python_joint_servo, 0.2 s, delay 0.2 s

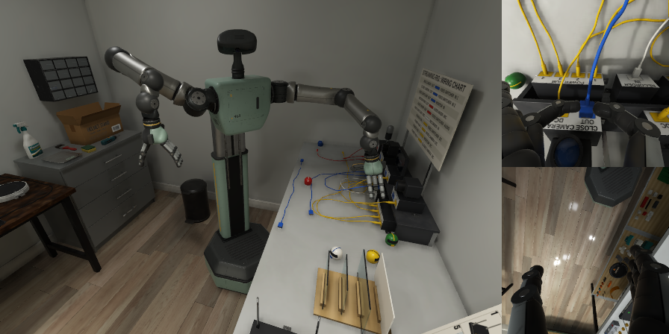R joints 32 130 -27 136 -72 30 56, 269 -468 347, 0 0 -100, 42 91 0, 126, tips 0 -75 145, 23 74 147, 0 74 147, -23 74 147. L joints 86 50 -99 79 -70 -16 67, 641 414 134, 25 18 -95, -63 78 -2, 15, tips 0 19 128, 23 -103 128, 0 -14 131, -23 -100 132. Torso joints 799. Base. Camera 1191 -569 764, -77 43 -46, 49 87 -2
right.servo_j([0.559, 2.263, -0.470, 2.380, -1.255, 0.527, 0.979])
right.gripper.move(0.126)
right.move_thumb(0.000, -0.075, 0.145)
right.move_index(0.023, 0.074, 0.147)
right.move_middle(0.000, 0.074, 0.147)
right.move_ring(-0.023, 0.074, 0.147)
left.servo_j([1.505, 0.877, -1.726, 1.378, -1.219, -0.286, 1.164])
left.gripper.move(0.015)
left.move_thumb(0.000, 0.019, 0.128)
left.move_index(0.023, -0.103, 0.128)
left.move_middle(0.000, -0.014, 0.131)
left.move_ring(-0.023, -0.100, 0.132)
torso.move(0.799)
base.move(0.000, 0.000, 0.000)

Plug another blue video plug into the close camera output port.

right.servo_j([0.561, 2.264, -0.472, 2.381, -1.255, 0.528, 0.979])
left.servo_j([1.439, 0.835, -1.744, 1.231, -1.113, -0.267, 1.058])
left.gripper.move(0.000)
left.move_thumb(0.000, 0.009, 0.123)
left.move_index(0.023, -0.104, 0.128)
left.move_middle(0.000, 0.004, 0.120)
left.move_ring(-0.023, -0.104, 0.127)
